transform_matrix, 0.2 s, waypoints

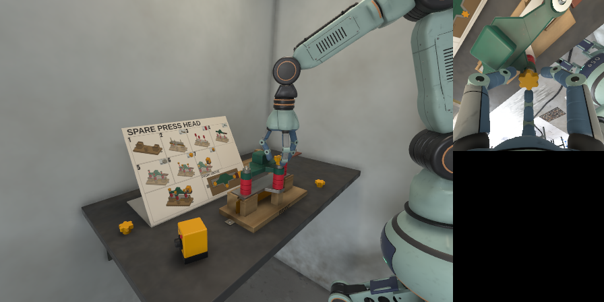R 361 75 176, -1 -1 -100, -100 3 1, 47, tips 0 -32 147, 27 16 146, -27 16 146. Base. Camera 210 729 391, 44 -85 -29, -89 -46 1
matrix: -0.031 -1.000 -0.006 0.361 -1.000 0.031 -0.006 0.075 0.006 0.005 -1.000 0.176; gripper: 0.047; thumb: 0.000 -0.032 0.147; index: 0.027 0.016 0.146; middle: -0.027 0.016 0.146
base: 0.000 0.000 0.000

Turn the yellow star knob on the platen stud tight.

matrix: -0.034 -0.999 -0.006 0.361 -0.999 0.035 -0.006 0.075 0.006 0.005 -1.000 0.176; gripper: 0.037; thumb: 0.000 -0.027 0.147; index: 0.023 0.013 0.146; middle: -0.023 0.013 0.146
